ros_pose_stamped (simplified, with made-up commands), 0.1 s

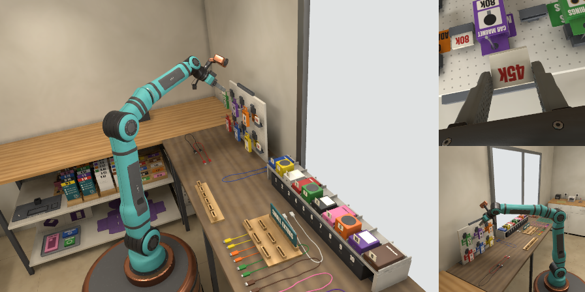R 693 364 1174, 71 -2 -71, 2 100 0, 45. Camera 97 -1264 1759, 28 83 -48, 92 -37 -11
pose: {position: {x: 0.6933, y: 0.3644, z: 1.1743}, orientation: {x: 0.011, y: 0.924, z: -0.005, w: 0.383}}
gripper: {position: 0.0452}

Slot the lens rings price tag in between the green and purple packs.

pose: {position: {x: 0.7357, y: 0.4110, z: 1.1214}, orientation: {x: 0.010, y: 0.923, z: -0.003, w: 0.383}}
gripper: {position: 0.0394}
